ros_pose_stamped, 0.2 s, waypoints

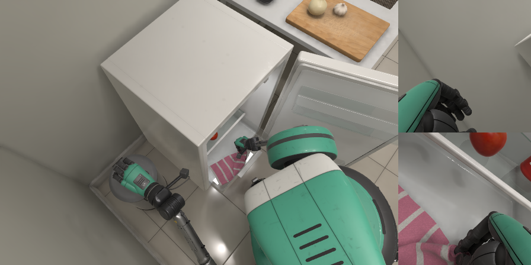R 218 -462 152, -13 16 -98, 59 -78 -21, 0, tips 14 41 123, 22 50 126, 4 50 125, -13 47 122, -28 49 109. L 691 -209 804, 55 -46 -70, -54 44 -72, 20, tips 15 -29 125, 21 -64 125, 4 -64 125, -12 -65 122, -28 -68 109. Camera 425 42 1637, 2 -40 -92, -100 5 -5
right_pose: {position: {x: 0.2183, y: -0.4621, z: 0.1518}, orientation: {x: -0.943, y: -0.316, z: 0.035, w: 0.099}}
right_gripper: {position: 0.0000}
right_thumb: {thumb_x: 0.0141, thumb_y: 0.0409, thumb_z: 0.1232}
right_index: {index_x: 0.0220, index_y: 0.0503, index_z: 0.1257}
right_middle: {middle_x: 0.0040, middle_y: 0.0498, middle_z: 0.1251}
right_ring: {ring_x: -0.0125, ring_y: 0.0472, ring_z: 0.1220}
right_little: {little_x: -0.0278, little_y: 0.0494, little_z: 0.1092}
left_pose: {position: {x: 0.6913, y: -0.2091, z: 0.8039}, orientation: {x: -0.393, y: 0.833, z: -0.354, w: 0.164}}
left_gripper: {position: 0.0197}
left_thumb: {thumb_x: 0.0152, thumb_y: -0.0295, thumb_z: 0.1245}
left_index: {index_x: 0.0211, index_y: -0.0640, index_z: 0.1253}
left_middle: {middle_x: 0.0041, middle_y: -0.0643, middle_z: 0.1253}
left_ring: {ring_x: -0.0125, ring_y: -0.0649, ring_z: 0.1216}
left_little: {little_x: -0.0281, little_y: -0.0675, little_z: 0.1088}

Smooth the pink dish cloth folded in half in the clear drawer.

right_pose: {position: {x: 0.2269, y: -0.4653, z: 0.1553}, orientation: {x: -0.922, y: -0.379, z: 0.027, w: 0.079}}
right_thumb: {thumb_x: 0.0215, thumb_y: 0.0803, thumb_z: 0.0984}
right_index: {index_x: 0.0176, index_y: 0.0233, index_z: 0.1107}
right_middle: {middle_x: 0.0051, middle_y: 0.0375, middle_z: 0.1180}
right_ring: {ring_x: -0.0125, ring_y: 0.0471, ring_z: 0.1220}
right_little: {little_x: -0.0278, little_y: 0.0493, little_z: 0.1092}
left_pose: {position: {x: 0.6913, y: -0.2090, z: 0.8039}, orientation: {x: -0.393, y: 0.833, z: -0.354, w: 0.164}}
left_gripper: {position: 0.0203}
left_thumb: {thumb_x: 0.0150, thumb_y: -0.0288, thumb_z: 0.1244}
left_index: {index_x: 0.0211, index_y: -0.0642, index_z: 0.1254}
left_middle: {middle_x: 0.0041, middle_y: -0.0640, middle_z: 0.1258}
left_ring: {ring_x: -0.0125, ring_y: -0.0650, ring_z: 0.1216}
left_little: {little_x: -0.0280, little_y: -0.0677, little_z: 0.1088}
